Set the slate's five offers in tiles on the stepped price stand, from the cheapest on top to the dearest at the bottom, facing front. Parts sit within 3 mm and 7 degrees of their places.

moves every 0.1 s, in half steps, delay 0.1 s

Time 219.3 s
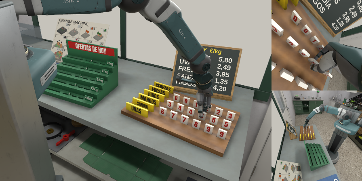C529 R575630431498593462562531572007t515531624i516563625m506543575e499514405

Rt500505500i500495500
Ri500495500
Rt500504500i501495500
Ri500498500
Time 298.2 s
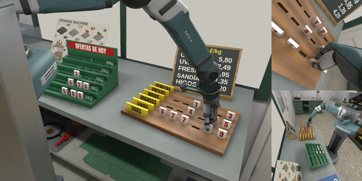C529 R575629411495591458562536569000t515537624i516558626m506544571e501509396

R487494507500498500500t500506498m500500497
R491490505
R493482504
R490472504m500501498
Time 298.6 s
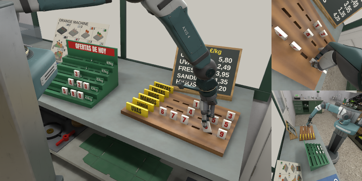C529 R573627412495591458562536570000t516537625i516558627m506544568e500506397

R481464509500498500500
R461454523501500499500
R440448538506502497500
R415452550507504496500
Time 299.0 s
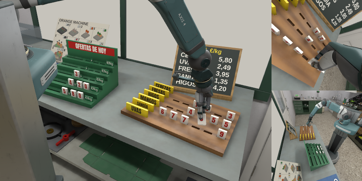C529 R564617417497592460562533571000t515537624i516557627m506545566e496492399

R398458558510504496500
R391466562511504497500
R391472565511502497500
R391478565513500496500
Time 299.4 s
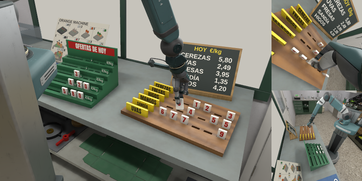C529 R545610429499594466565526572000t515537624i516557627m506545566e488480404

R389482566514500498500
R386484566514500500500
R386486566514498500500
R388490568514496500500
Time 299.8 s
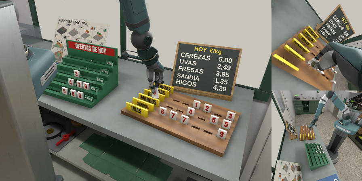C529 R521606443501597476565517574000t515537624i516557627m506545566e477470411

R388492568516494502500
R385492567517494503500
R385492567517492503500
R385496567515492505500
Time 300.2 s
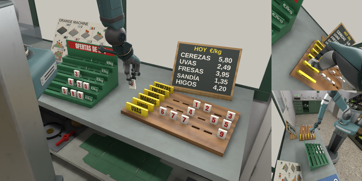C529 R497605457501599488561509579000t515537624i516557627m506545566e465465419

R386498569517490506500
R386498569515490508500
R386500569517490509500
R385502570517490509500
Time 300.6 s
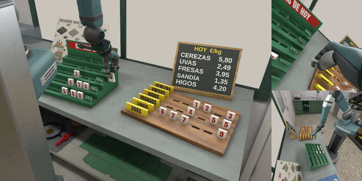C529 R473604471497600500555502584000t515537624i516557627m506545566e454465428

R386504569517488512500
R393508565514490512500
R404510558512492510500
R427512547510494510500
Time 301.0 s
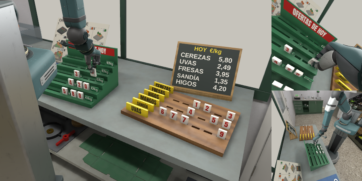C529 R451605486489599510548496587000t515537624i516557627m506545566e442467437

R450512534507496507500
R473508518
hold
hold
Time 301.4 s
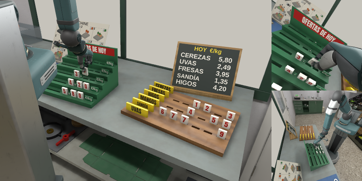C529 R442607491485598514546495589000t515537624i516557627m506545566e436471442

hold
R501512507498504504500
R501524513496506507500
R501526510496504504500
R501520504
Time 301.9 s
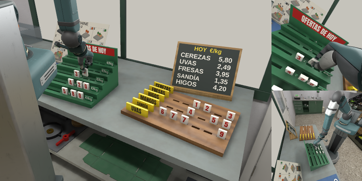C529 R441609493483598513548497587000t515537624i516557627m506545566e436473443

R500516500
R499514501
R498514504506500500500
R499512501511500497500
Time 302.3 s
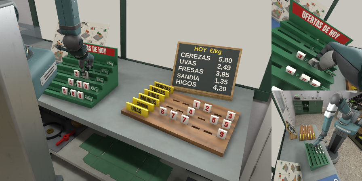C529 R441613493482598512549498587000t515537624i516557627m506545566e436476446

R499510501514498495500
R499508501514498495500
R499506501510498496500
hold
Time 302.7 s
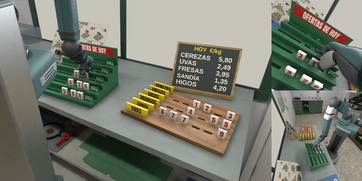C529 R441615494485597521548489587000t515537624i516557627m506545566e437481448

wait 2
Rt501503500i501496499
Rt500499500i500499500
Rt500498500i500502500
Rt500496500i500504500
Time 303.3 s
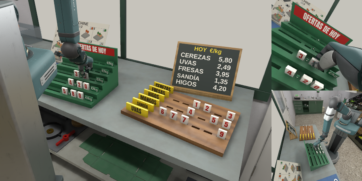C529 R441616494485596522547487587000t515537625i516557627m506545566e437482449

Rt500493500i499509499m500500502
Ri499506499m500498504
Rt500498500i499503499m500499505
Rm500499505
